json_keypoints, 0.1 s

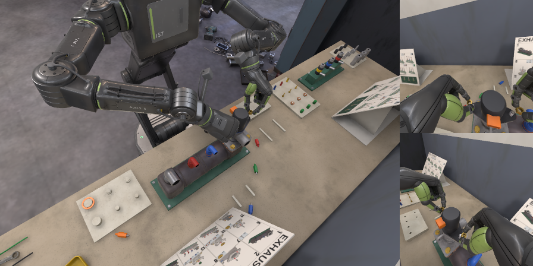R 524 -52 236, -22 38 -90, 86 51 0, 2, tips 16 34 124, 16 59 125, 7 43 67, -10 42 60, -21 40 54. L 519 68 237, 22 -38 -90, -86 -50 0, 3, tips 16 -33 124, 16 -58 126, 7 -44 67, -10 -42 60, -22 -40 54. Base. Camera 769 -378 821, -40 35 -85, 58 81 6
{"right": {"points": [550.9, -98.0, 343.6, 514.7, -57.9, 235.9, 533.7, -46.7, 235.9], "thumb": [15.6, 34.1, 123.9], "index": [15.7, 59.0, 124.9], "middle": [6.7, 43.4, 67.4], "ring": [-10.0, 41.7, 60.1], "little": [-21.2, 40.2, 54.4]}, "left": {"points": [492.1, 113.2, 344.7, 509.1, 62.1, 236.8, 528.8, 73.6, 236.9], "thumb": [16.2, -33.3, 124.2], "index": [15.8, -57.9, 125.5], "middle": [6.8, -44.5, 67.3], "ring": [-9.7, -41.9, 59.8], "little": [-21.7, -40.0, 54.2]}, "base": [0.0, 0.0, 0.000]}

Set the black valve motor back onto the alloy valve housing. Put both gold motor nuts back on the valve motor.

{"right": {"points": [550.3, -89.0, 340.2, 514.9, -49.0, 232.3, 532.1, -38.9, 232.2], "thumb": [15.8, 36.2, 123.6], "index": [16.0, 56.4, 124.3], "middle": [6.7, 44.0, 67.2], "ring": [-10.1, 41.9, 59.7], "little": [-20.8, 40.1, 54.4]}, "left": {"points": [492.8, 106.3, 340.6, 511.2, 55.9, 232.7, 528.4, 66.0, 232.8], "thumb": [15.8, -37.5, 123.2], "index": [16.0, -53.6, 124.3], "middle": [6.8, -44.1, 66.6], "ring": [-9.7, -42.0, 59.8], "little": [-21.4, -39.9, 54.2]}}
